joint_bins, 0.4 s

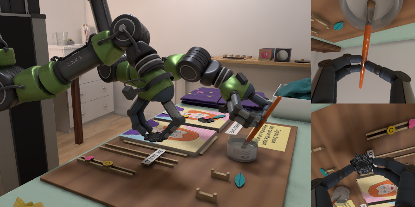R joints -23 6 112 -21 -83 -151, 517 -80 871, 0 0 -100, -98 18 0, 38, tips 0 -27 129, 12 28 131, -12 28 131. L joints -14 12 90 -31 -43 -78, 724 56 897, 69 -50 -53, 59 81 0, 3, tips 0 11 127, 12 -10 130, -12 -10 130. Torso joints 594. Base. Camera 807 -587 1101, -48 84 -25, 87 50 0

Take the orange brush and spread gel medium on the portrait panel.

128 128 128 128 128 128 47 128 128 128 128 128 128 128 128 128 128 130 143 137 113 116 0 128 128 128 128 128 128 128 128 128 128 128 128 128
